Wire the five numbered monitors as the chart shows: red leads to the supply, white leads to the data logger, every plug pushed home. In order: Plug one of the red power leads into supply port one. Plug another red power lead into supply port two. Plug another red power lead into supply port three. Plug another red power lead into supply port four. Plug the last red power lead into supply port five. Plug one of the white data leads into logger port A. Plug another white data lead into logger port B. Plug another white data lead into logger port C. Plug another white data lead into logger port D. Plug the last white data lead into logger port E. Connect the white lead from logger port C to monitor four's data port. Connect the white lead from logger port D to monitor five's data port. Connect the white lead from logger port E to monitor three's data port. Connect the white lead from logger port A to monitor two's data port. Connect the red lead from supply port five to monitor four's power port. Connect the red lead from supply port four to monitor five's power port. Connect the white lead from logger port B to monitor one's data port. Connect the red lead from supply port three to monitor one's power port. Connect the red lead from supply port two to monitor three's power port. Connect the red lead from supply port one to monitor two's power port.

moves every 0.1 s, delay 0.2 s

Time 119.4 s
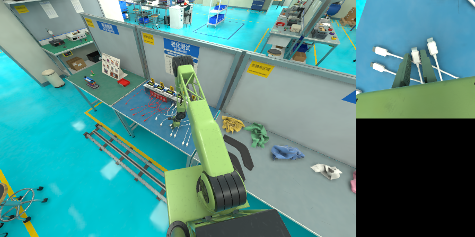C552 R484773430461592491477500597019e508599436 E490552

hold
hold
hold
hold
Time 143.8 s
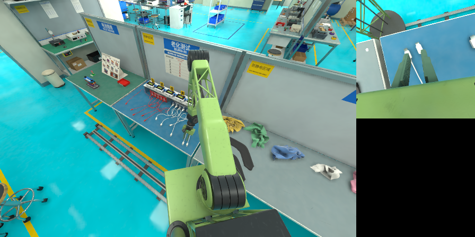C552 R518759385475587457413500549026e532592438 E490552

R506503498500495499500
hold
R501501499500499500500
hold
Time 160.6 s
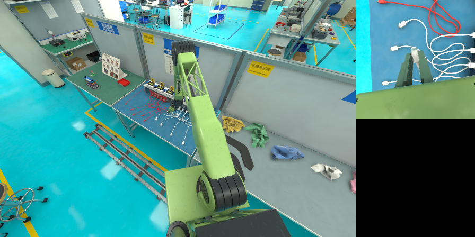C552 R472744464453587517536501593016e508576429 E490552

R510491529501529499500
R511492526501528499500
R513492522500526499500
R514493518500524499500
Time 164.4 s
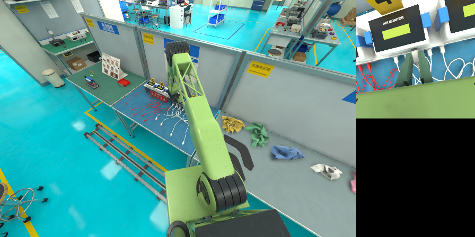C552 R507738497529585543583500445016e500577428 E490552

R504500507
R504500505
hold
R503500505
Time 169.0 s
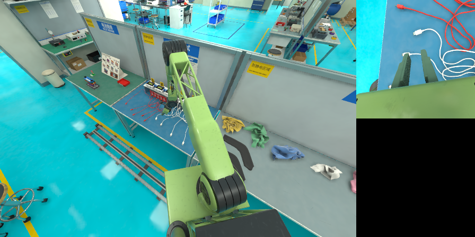C552 R458743452451587507513500599026e496575426 E490552

R511507460499469500500
R514507461500469500500
R518508463500469500500
R521509465499469500500
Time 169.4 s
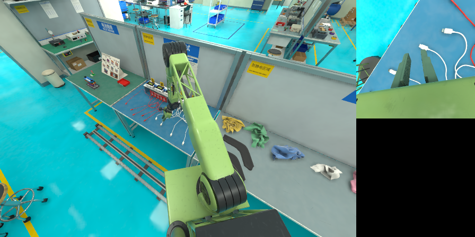C552 R461746434453587483466500594026e496577427 E490552

R522509469499470500500
R523509474499473500500
R523512478500475500500
R523516482500476500500
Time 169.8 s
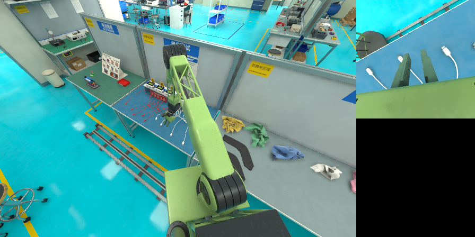C552 R470750419465587464427499569026e496581428 E490552

R520519487500479499500
R516520492500483499500
R511515495500489500500
R506510498500494500500
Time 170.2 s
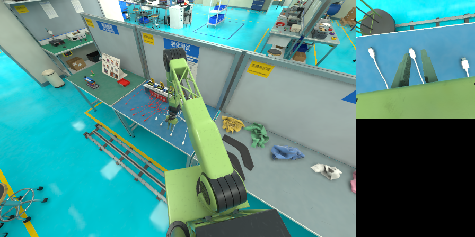C552 R480757411480587454408500539026e495587430 E490552

R503505500500497500500
R501502500
hold
hold
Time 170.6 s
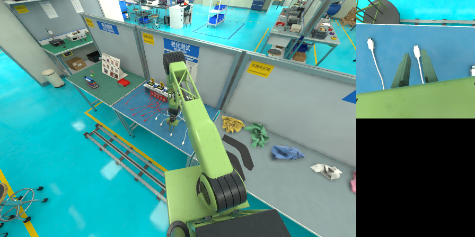C552 R483762410486586452404499527026e495592431 E490552

hold
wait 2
R499504498
R498509496500501499500
R498513494
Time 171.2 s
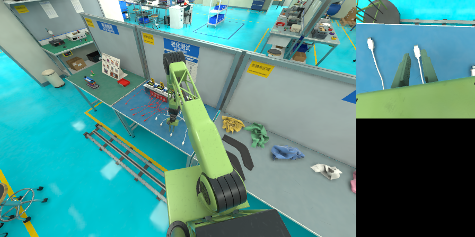C552 R483762410486586452404499527026e495592431 E490552

R498515494500502500500
R499515496
R500512499
R500510499
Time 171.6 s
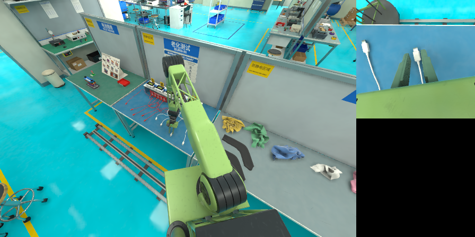C552 R482768407485586452405500530026e493597432 E490552

R500508499
R500506500
R500505501
hold
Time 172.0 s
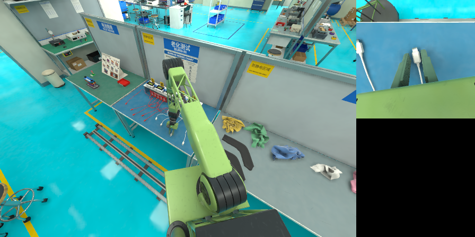C552 R482772407485586452405500530026e493601432 E490552

R500502500
hold
hold
R500500500500500500474
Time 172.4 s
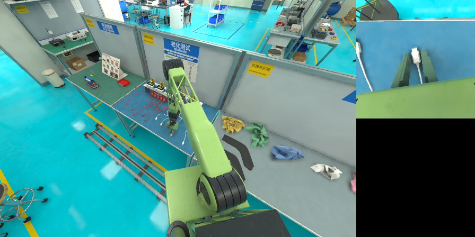C552 R482773407485587452405500530026e493603433 E490552

hold
hold
hold
hold
hold
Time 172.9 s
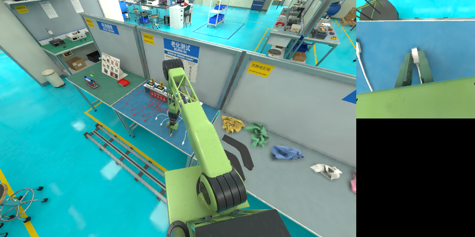C552 R482773407485587452405500530016e493603433 E490552

hold
hold
R500494500
R499486501500501500500
R495476502500505500500
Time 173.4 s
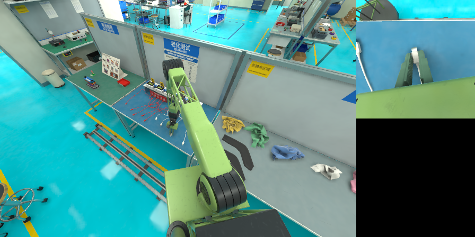C552 R482773407485587452405500530016e493603433 E490552

R490469503500510500500
R484462507500517500500
R480459512500522500500
R479465517500527500500
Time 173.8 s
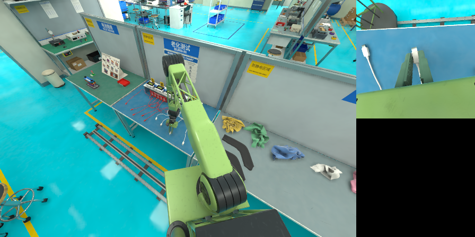C552 R480764408481587454407500537016e493593431 E490552

R480475521499530500500
R484484525499530501500
R488490528500530501500
R492493531501531500500
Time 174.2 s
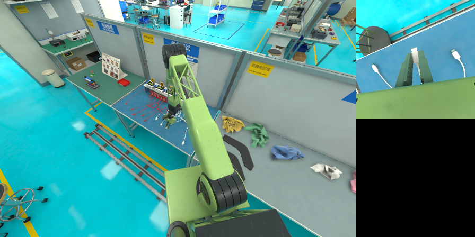C552 R471748415466587464429501571016e496578427 E490552

R495493532501531500500
R499492533500531501500
R503493535500531501500
R507493535501531500500
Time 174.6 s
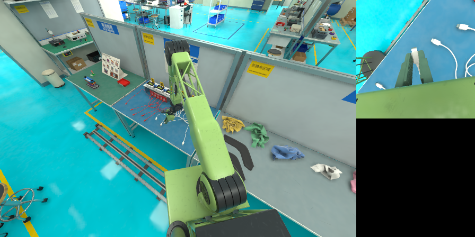C552 R467744428453587484469501595016e500574427 E490552

R510493534501530499500
R515493534501530500500
R519493534501531500500
R522493532500531500500
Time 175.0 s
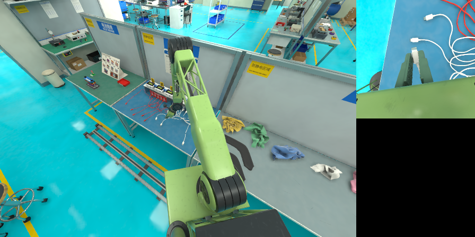C552 R469741444451587507516501599016e504571427 E490552

R525493530500531500500
R529494528500531499500
R532495526500531499500
R534494522501531499500
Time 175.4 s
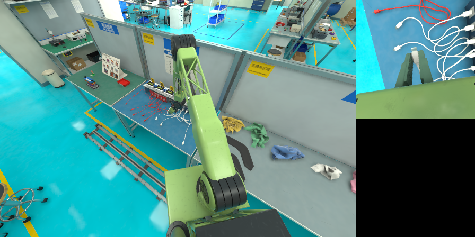C552 R479737458459586529560501580016e508568426 E490552

R537494519501531499500
R539495515500530499500
R540495512500530499500
R540495509500531499500
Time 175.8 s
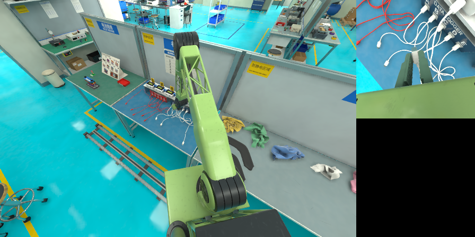C552 R494735468477586545590501544016e511565426 E490552

R540496505500531499500
R541497501500530499500
R540498498500530499500
R537503497500527499500
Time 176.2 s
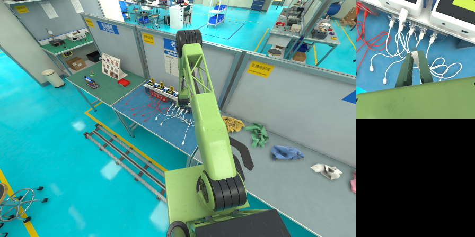C552 R512732472500587550600501498016e515563426 E490552

R532508499500524499500
R527513502500519499500
R522515503500514500500
R515510505500509500500
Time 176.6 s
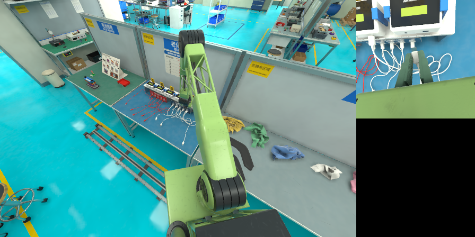C552 R528733471520587546591501458016e518564427 E490552

R508504506
R503501504
hold
hold
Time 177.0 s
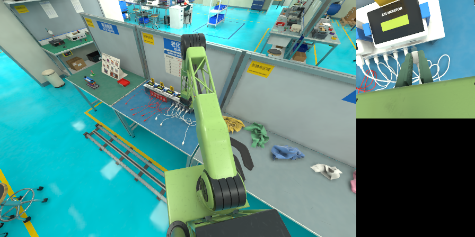C552 R535737473527587542584501445016e521568429 E490552

R500500500
hold
hold
hold
hold
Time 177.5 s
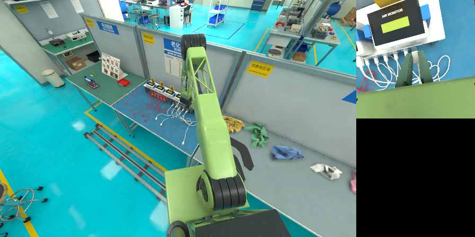C552 R536738474527587542584501445016e521569429 E490552

R502500502500501500500
R503500504500501499500
R504500504
R503500504
R503500504
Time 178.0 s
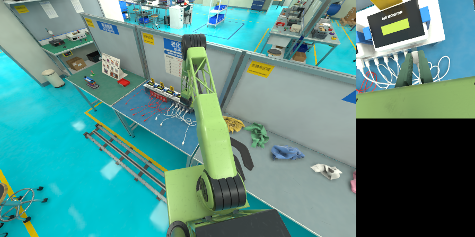C552 R536738475528587542583500444016e521569429 E490552

R503500504
R503500505
R503500506
R504500506
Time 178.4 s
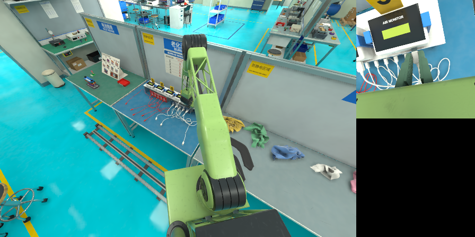C552 R538738476528587542583500445016e523569429 E490552

R505500507
R505500508
R505500508
hold
